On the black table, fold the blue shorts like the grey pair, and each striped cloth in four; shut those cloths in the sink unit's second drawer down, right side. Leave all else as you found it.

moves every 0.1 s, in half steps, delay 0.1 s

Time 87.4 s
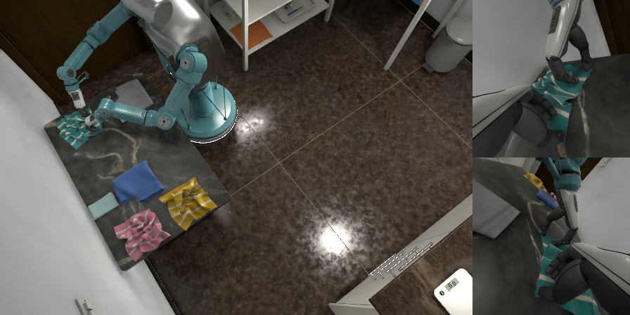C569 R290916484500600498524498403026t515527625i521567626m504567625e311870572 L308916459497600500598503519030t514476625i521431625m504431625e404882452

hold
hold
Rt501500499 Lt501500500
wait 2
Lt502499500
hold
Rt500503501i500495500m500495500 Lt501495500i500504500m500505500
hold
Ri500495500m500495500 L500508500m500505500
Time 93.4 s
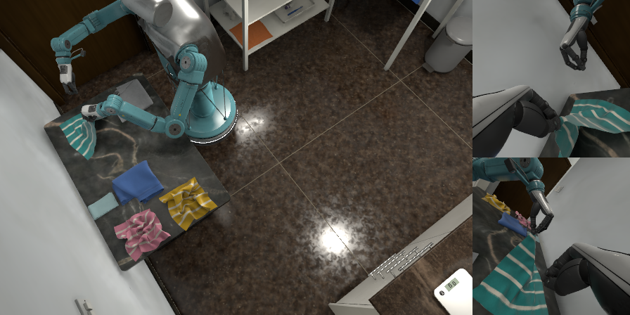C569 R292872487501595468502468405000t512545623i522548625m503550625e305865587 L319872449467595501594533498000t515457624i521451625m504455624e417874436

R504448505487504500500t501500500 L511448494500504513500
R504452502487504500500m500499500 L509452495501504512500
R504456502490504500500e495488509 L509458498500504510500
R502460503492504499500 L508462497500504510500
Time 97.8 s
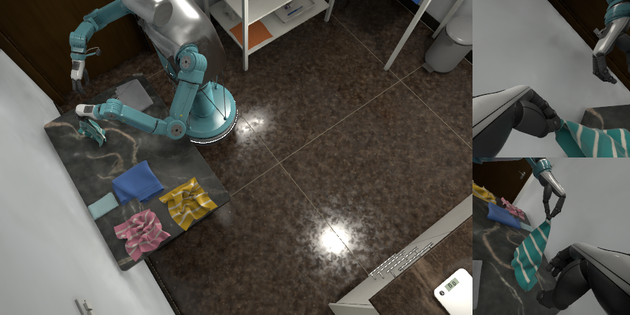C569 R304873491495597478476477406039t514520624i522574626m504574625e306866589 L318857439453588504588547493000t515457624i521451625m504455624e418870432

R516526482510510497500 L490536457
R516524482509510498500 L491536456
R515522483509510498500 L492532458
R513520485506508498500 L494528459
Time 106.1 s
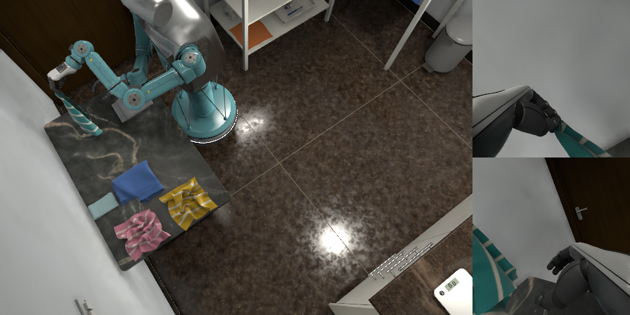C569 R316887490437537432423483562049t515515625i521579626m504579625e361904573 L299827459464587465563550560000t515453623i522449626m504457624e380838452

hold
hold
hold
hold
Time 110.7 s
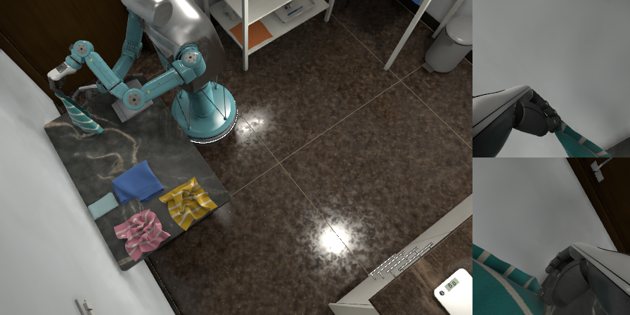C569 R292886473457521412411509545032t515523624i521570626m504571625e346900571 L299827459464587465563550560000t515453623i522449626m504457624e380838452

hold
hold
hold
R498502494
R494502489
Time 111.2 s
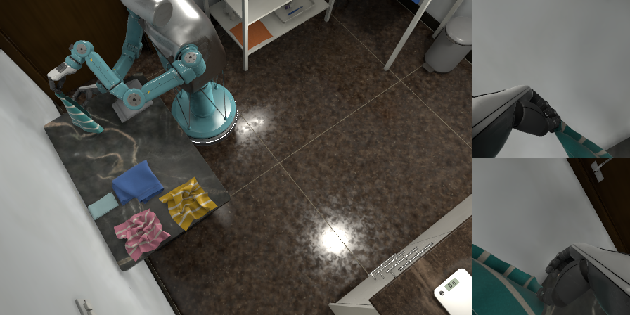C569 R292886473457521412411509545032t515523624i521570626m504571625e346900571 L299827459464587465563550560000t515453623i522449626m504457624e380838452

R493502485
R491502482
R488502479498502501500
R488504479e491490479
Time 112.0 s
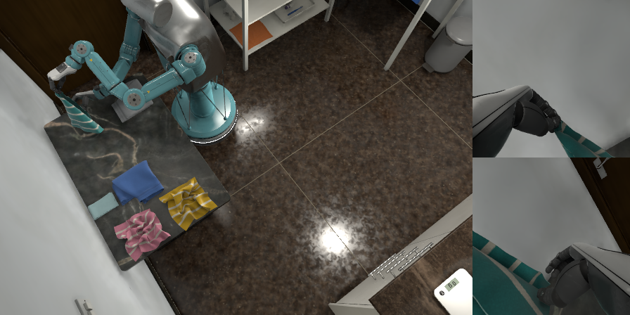C569 R288887465456520412412508546032t515523624i521570626m504571625e345897564 L299827459464587465563550560000t515453623i522449626m504457624e380838452

R497502492
hold
R500500500
hold
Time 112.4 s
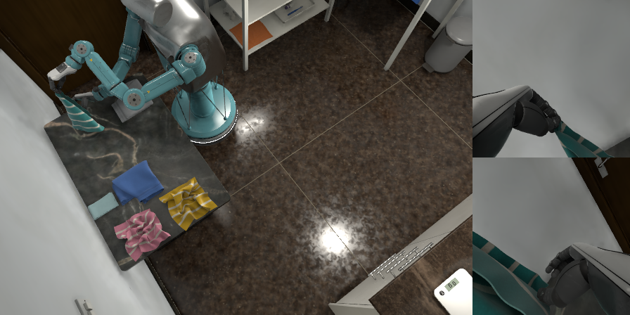C569 R288887464456520412412508546032t515523624i521570626m504571625e344896562 L299827459464587465563550560000t515453623i522449626m504457624e380838452

hold
hold
Rt500503500i500495499m500496500
Rt500504500i500493499m500495500
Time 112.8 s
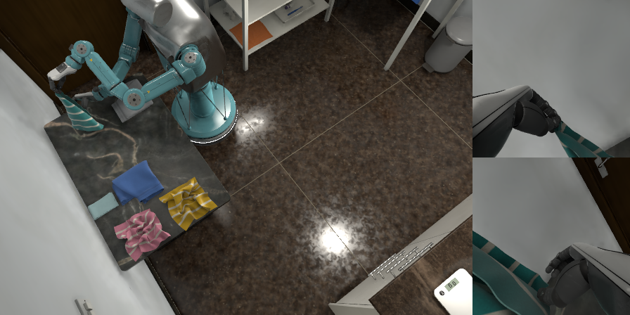C569 R288887464456520412412508546032t515523624i521570626m504571625e344896562 L299827459464587465563550560000t515453623i522449626m504457624e380838452

Ri500494500m500495500
Rt500504500i500496500m500495500
Rt500503500i500496500m500495500
Rt500503500i500495500m500495500
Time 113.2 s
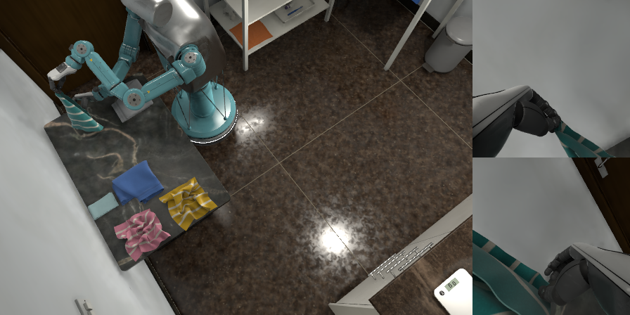C569 R288887464456520412412508546021t515528624i521563625m504564625e344896562 L299827459464587465563550560000t515453623i522449626m504457624e380838452

Rt500503500i500495500m500495500
Rt500504500i500495500m500495500
Rt500504500i500495500m500495500
Rt500504500i500495500m500495500
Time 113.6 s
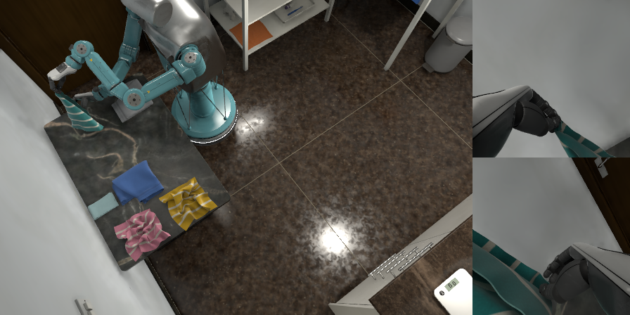C569 R288887464456520412412508546011t516531624i521557625m504558625e344896562 L299827459464587465563550560000t515453623i522449626m504457624e380838452

Rt500504500i500495500m500495500
Rt500504500i500494500m500495500
Rt499504500i500495499m500494500
Rt499504500i500495499m500494500
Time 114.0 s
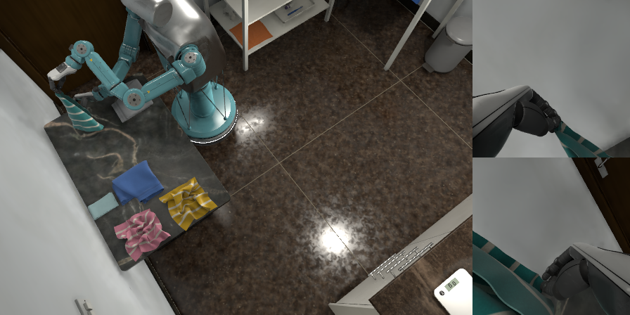C569 R288887464456520412412508546001t516536624i521551626m504552626e344896562 L299827459464587465563550560000t515453623i522449626m504457624e380838452

Rt500505500
Rt500505500
Rt500506500
Rt500507500
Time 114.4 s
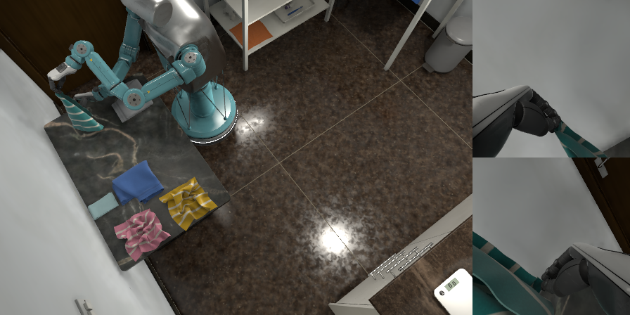C569 R288887464456520412412508546000t515538625i522550626m504547626e344896562 L299827459464587465563550560000t515453623i522449626m504457624e380838452

Rt501508499
Rt501509499m500499500
Rt503519493i498487495m501494497
Rt504532484i496478489m501489494
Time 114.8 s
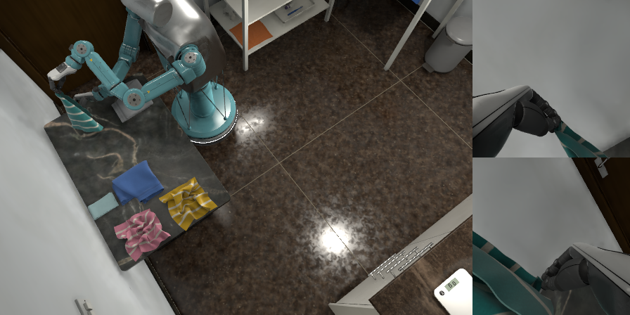C569 R288887464456520412412508546000t514540626i522551626m504547626e344896562 L299827459464587465563550560000t515453623i522449626m504457624e380838452

Rt506541478i495473485m502487492
hold
hold
Rt506534481
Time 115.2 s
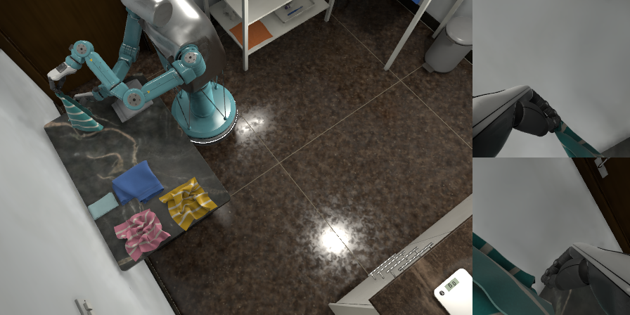C569 R288887464456520412412508546000t513548623i522546624m503547626e344896562 L299827459464587465563550560000t515453623i522449626m504457624e380838452

R502500499502500499500i496478487
hold
Rt502495501i500505501m501503499
hold
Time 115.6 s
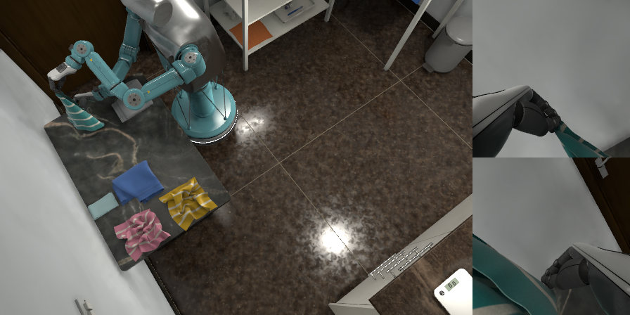C569 R288887464456521412412508546000t513548623i521546624m503547626e344896562 L299827459464587465563550560000t515453623i522449626m504457624e380838452

Rt507534481i496476487m503486492
Rm502484492
R502500499
Rt503495502i500503501m501502500
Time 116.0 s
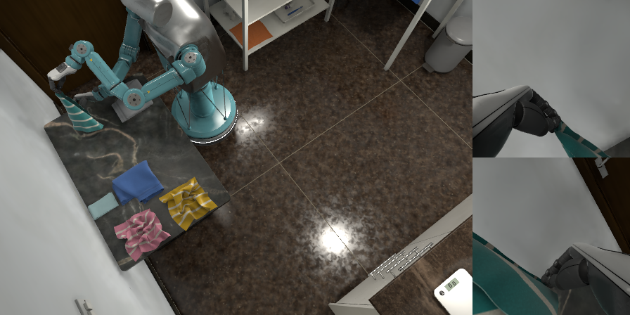C569 R288887464456521412412509546000t513549623i521546624m503548626e344896562 L299827459464587465563550560000t515453623i522449626m504457624e380838452

Rt507533482i496478487m502486492
hold
Rt507533481i496475486
Ri496477487
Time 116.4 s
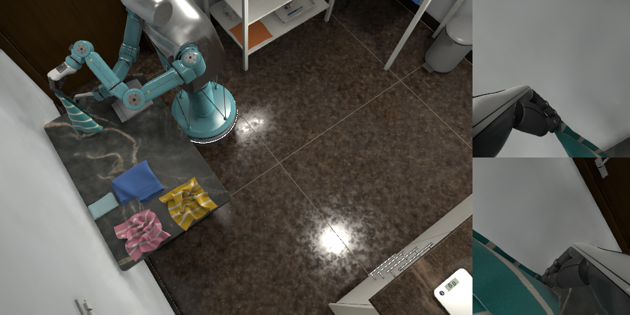C569 R288887463456521412412509546000t513550623i522546624m503549626e345896562 L299827459464587465563550560000t515453623i522449626m504457624e380838452

hold
hold
hold
Rt502493501i500504501m501502499
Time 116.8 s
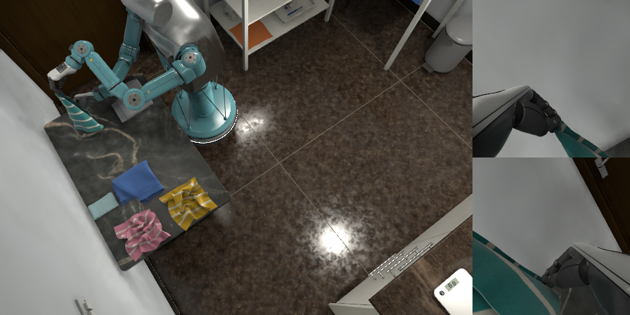C569 R288887463456521412412509546000t513550623i521546624m503549626e345896562 L299827459464587465563550560000t515453623i522449626m504457624e380838452

Rt501493501i501505502m500502500
Rt501493500
Rt501498499i501500500m500499499
Rt502511496i499489496m501491498
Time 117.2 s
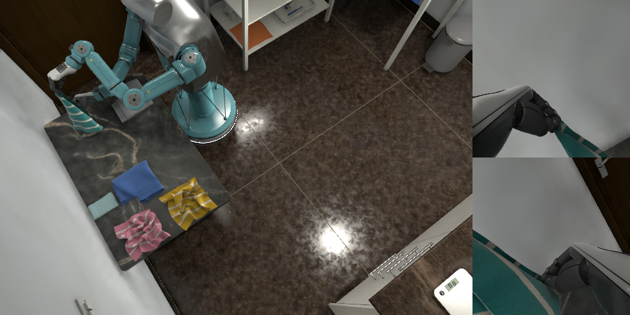C569 R288887463456521412412509546000t513547622i522549625m503551626e345896562 L299827459464587465563550560000t515453623i522449626m504457624e380838452

Rt504524490i497481491m502487495
Rt506533483i495477487m502485492
Rm502486491
hold
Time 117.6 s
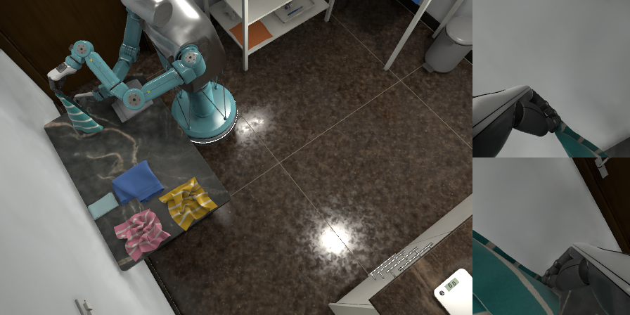C569 R288887463456521412412509546000t512550623i521544623m503549627e345896562 L299827459464587465563550560000t515453623i522449626m504457624e380838452

hold
Rt507532483i497479488m501484491
hold
Rt501493501i501506502m499501499
Ri502506502
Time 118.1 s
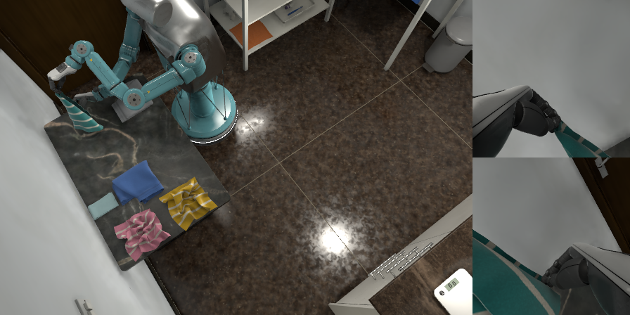C569 R288887463456521412412509546000t513550623i521545624m504550627e345896562 L299827459464587465563550560000t515453623i522449626m504457624e380838452

Rt500493501m499502500
Rt500498499i502501500m500499499
Rt502514494i498487494m501490496
Rt504527487i497480490m502485493
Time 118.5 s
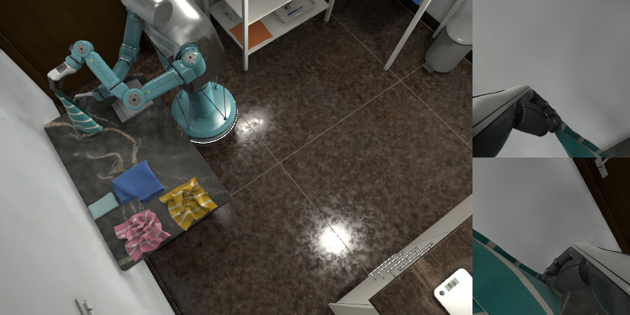C569 R288887463456521412412509546000t513549622i523547624m503551626e345896562 L299827459464587465563550560000t515453623i522449626m504457624e380838452

Rt506531484i498478488m502484492
Rt509532483i501478488
Rm500481490
Rm499481489
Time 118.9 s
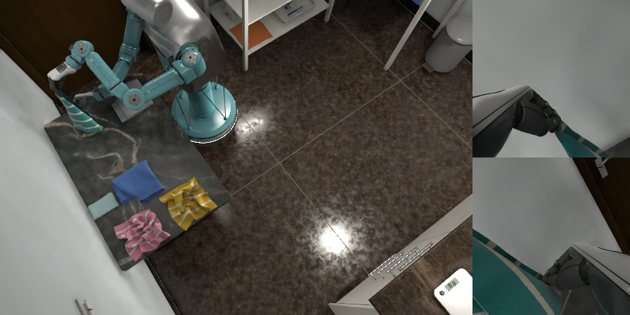C569 R288887463456521412412509546000t512550622i520545624m506553628e345896562 L299827459464587465563550560000t515453623i522449626m504457624e380838452

Rt507531482
Ri497479487m501481489
Rt508531483
Ri497480488
hold
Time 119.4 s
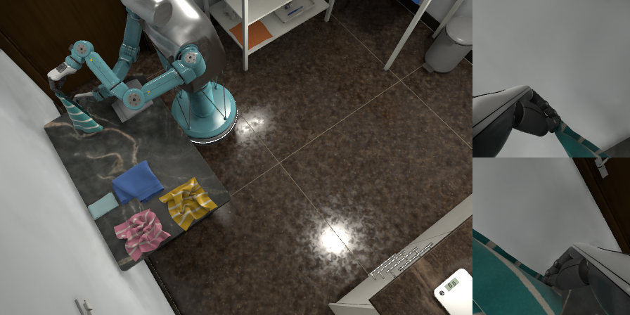C569 R288887463456521412412509546000t511550622i521542623m503552627e345896562 L299827459464587465563550560000t515453623i522449626m504457624e380838452

Rt508531482
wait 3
Rt503494502i501505502m501497498
Rt502493501i502508503m501499498
Rt502493501m500500499
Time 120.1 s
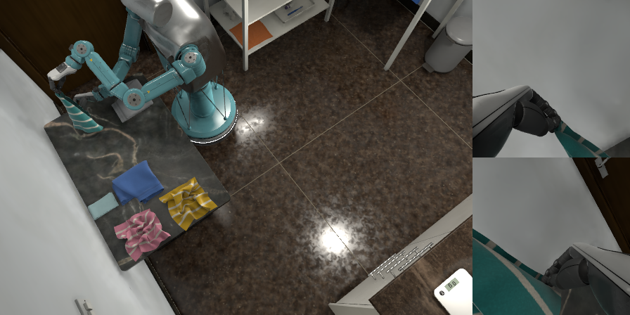C569 R288887463456521412412509546000t512549623i521546624m503552627e345896562 L299827459464587465563550560000t515453623i522449626m504457624e380838452

Rt505522489i498483492m502486493
Rt505527487i497479489m502483492
R501500507500496500500t505518492i499489494m501490494
R499498516500492500500t504493500i502511502m499508499
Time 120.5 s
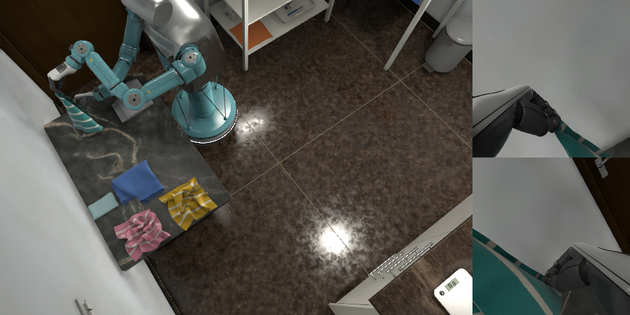C569 R288887464457521412411509546000t511550622i520544623m505553628e345896562 L299827459464587465563550560000t515453623i522449626m504457624e380838452

R499498521500488500500t504475502i502527503m500518497
R497498522500486500500t505475503i502525502m500516498
R497498522500484500500t505473504i501520502m500513499
R498498524500482500500t502486501i501510500
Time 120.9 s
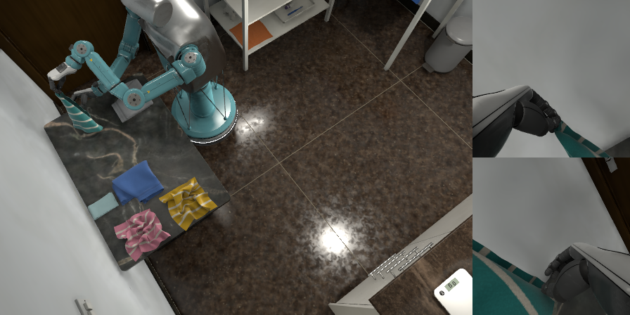C569 R288887468465521409408509537023t513530624i520567626m504569626e342897568 L299827459464587466563550560000t515453623i522449626m504457624e380838452

R496500524498482501500t502493500i501505500
R493498523498480501500e469492552
R492496522498480501500e465488553
R490496520497480500500
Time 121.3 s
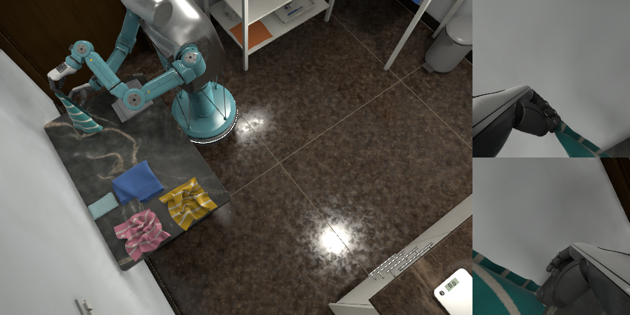C569 R288887473478520405403508524038t515521624i521573626m504573626e337897579 L299827459464587466563550560000t515453623i522449626m504457624e380838452

R488498517497480500500
R487498515498482501500
R489498511498484501500
R492498509497484500500
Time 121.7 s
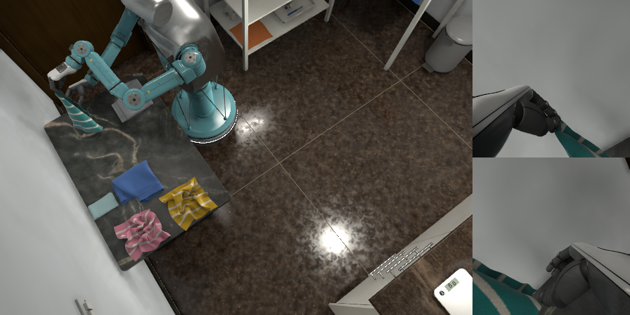C569 R286886476492519402401508510038t515521624i521573626m504573626e331894588 L299827459464587466563550560000t515453623i522449626m504457624e380838452

R491500507499486498500
R489500506500490500500
R494500502500494500500
hold
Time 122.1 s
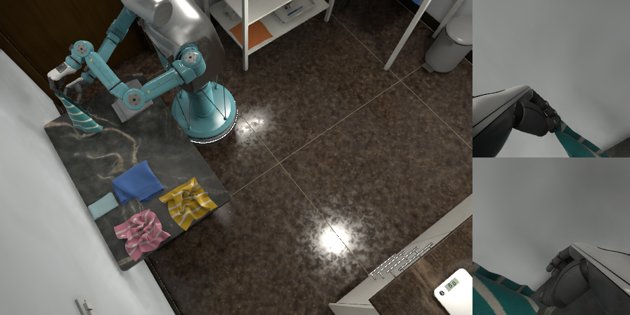C569 R284886478501518402400508501038t515521624i521573626m504573626e326891593 L299827459464587465563550560000t515453623i522449626m504457624e380838452

R500500500
hold
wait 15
R491502495498494501500
R481504489498486504500
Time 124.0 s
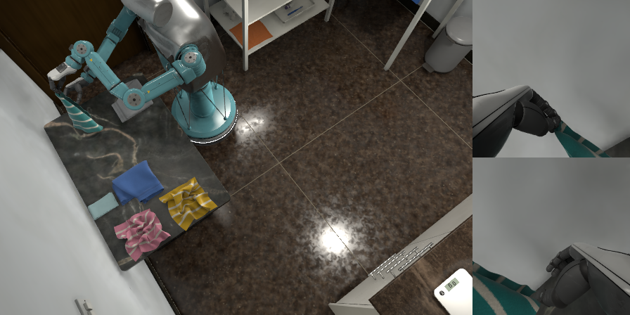C569 R284886477502518402400509500038t515521624i521573626m504573626e326890593 L299827459464587465563550560000t515453623i522449626m504457624e380838452

R479504486496482505500
R481504485496482505500
R481504482496480505500
R481504479496478505500
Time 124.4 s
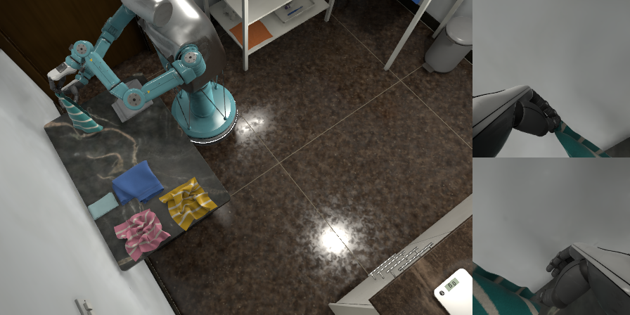C569 R280887474514515402401505487038t515521624i521573626m504573626e321886593 L299827459464587465563550560000t515453623i522449626m504457624e380838452

R486504475496476505500
R492504476496478505500
R500502474498486504500
R508502471
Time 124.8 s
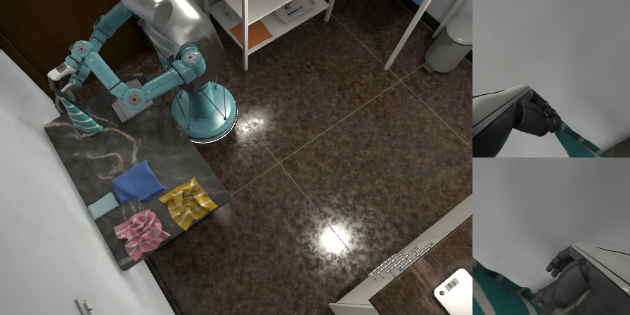C569 R278888469529514405404500471038t515521624i521573626m504573626e314878589 L299827459464587465563550560000t515453623i522449626m504457624e380838452

R514502469
R517500469
R515500473
R512500476
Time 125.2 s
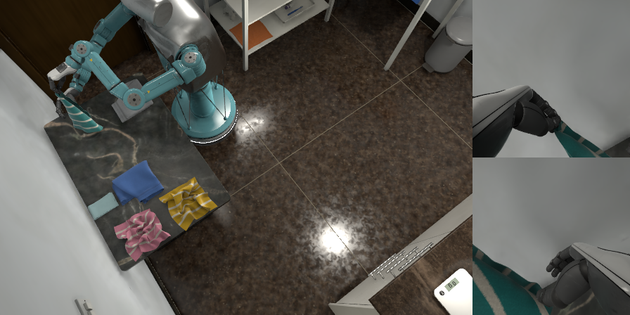C569 R281888463530514406405500469038t515521624i521573626m504573626e314878583 L299827459464587465563550560000t515453623i522449626m504457624e380838452

R511500479
R508500481
R509502483
R506500485
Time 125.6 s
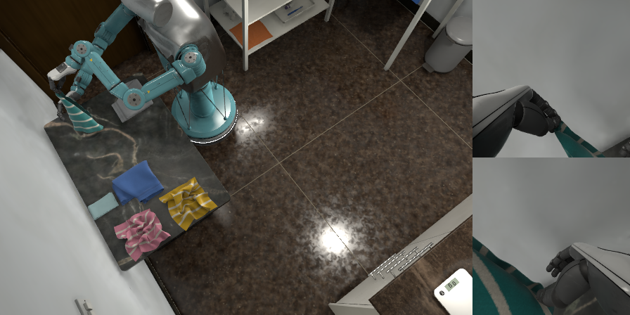C569 R283888458530514406405500470038t515521624i521573626m504573626e316879579 L299827459464587465563550560000t515453623i522449626m504457624e380838452

R505500491
hold
R500502500
hold
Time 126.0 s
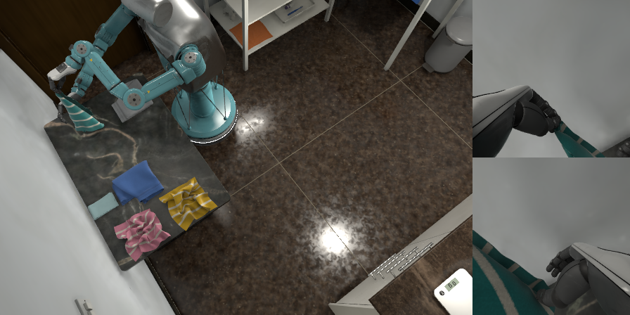C569 R284888456530514406405500470038t515521624i521573626m504573626e316880577 L299827459464587465563550560000t515453623i522449626m504457624e380838452

hold
hold
hold
hold
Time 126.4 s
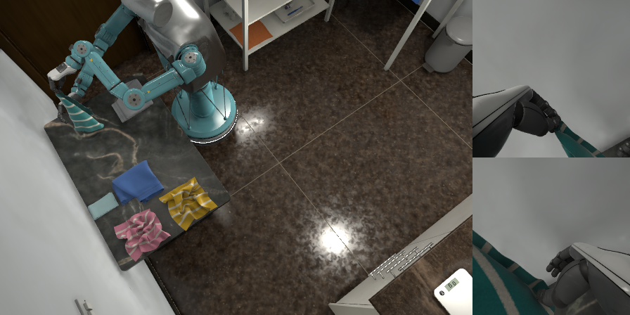C569 R284888456530514406405500470038t515521624i521573626m504573626e316880577 L299827459464587465563550560000t515453623i522449626m504457624e380838452

hold
hold
hold
hold
